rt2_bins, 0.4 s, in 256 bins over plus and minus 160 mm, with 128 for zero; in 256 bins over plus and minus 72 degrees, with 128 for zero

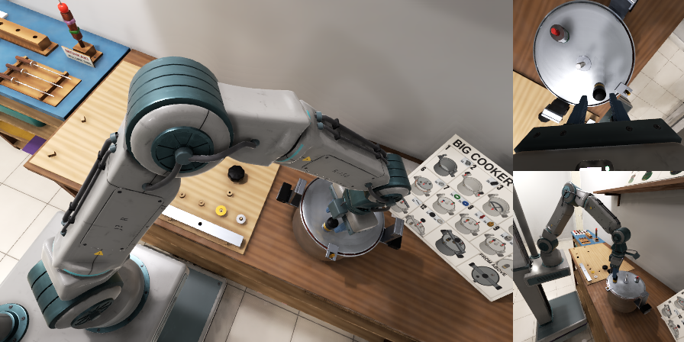R 386 -414 1002, 0 0 -100, -79 -61 0, 40. Base. Camera 100 -247 1626, 46 7 -88, 36 -93 11

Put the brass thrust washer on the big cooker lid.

0 124 181 123 128 128 140 153 128 128 128
